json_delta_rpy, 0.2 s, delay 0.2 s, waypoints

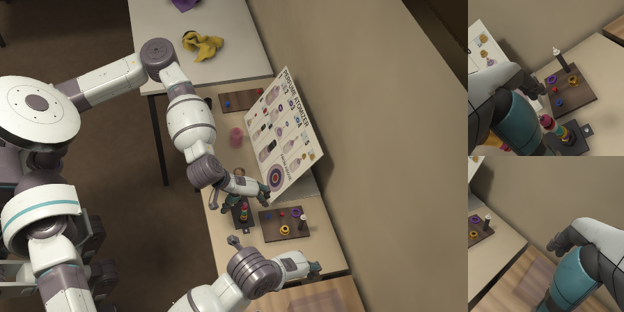R 619 -598 296, 0 0 -100, 100 0 0, 119, tips 21 -14 152, 30 130 154, 6 130 155. L 674 -263 108, 5 1 -100, -98 17 -5, 119, tips 22 14 152, 33 -128 154, 9 -130 154. Camera 306 -910 1409, 26 53 -81, 91 -41 3

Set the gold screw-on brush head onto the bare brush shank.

{"right": {"position": {"x": -0.1, "y": -0.1, "z": 0.0}, "thumb": {"thumb_x": -0.1, "thumb_y": 0.0, "thumb_z": 0.0}}, "left": {"position": {"x": -4.8, "y": 2.7, "z": 44.6}, "rotation": {"roll": -0.4, "pitch": 0.8, "yaw": -0.1}, "grip": 0.80, "thumb": {"thumb_x": 0.2, "thumb_y": -17.4, "thumb_z": 1.1}, "index": {"index_x": 0.6, "index_y": 11.9, "index_z": -0.3}, "middle": {"middle_x": 0.0, "middle_y": 12.4, "middle_z": 0.0}}}
